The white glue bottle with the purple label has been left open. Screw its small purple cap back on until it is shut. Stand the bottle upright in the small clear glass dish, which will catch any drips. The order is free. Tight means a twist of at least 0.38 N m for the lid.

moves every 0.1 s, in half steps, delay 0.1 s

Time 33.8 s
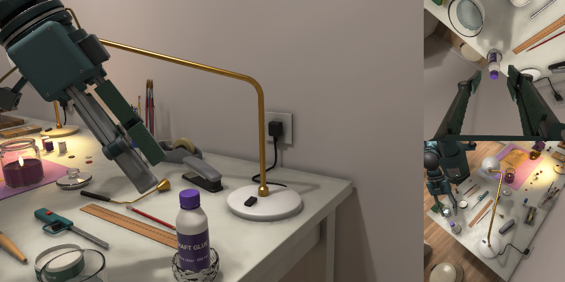C515 R473539378549587508485500599072e341356358

hold
hold
hold
hold
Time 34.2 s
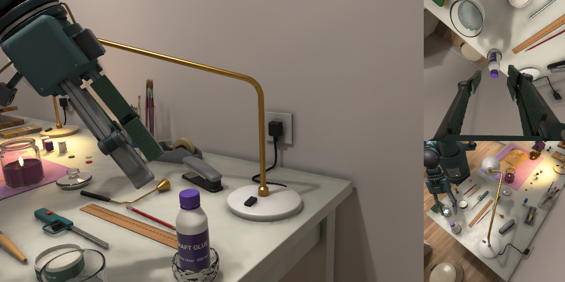C515 R473539378549587508485500599072e341356358

hold
hold
hold
hold
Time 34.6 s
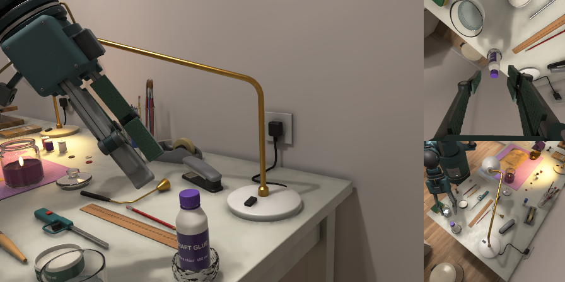C515 R473539378550587508485500599072e341356358

hold
hold
hold
hold
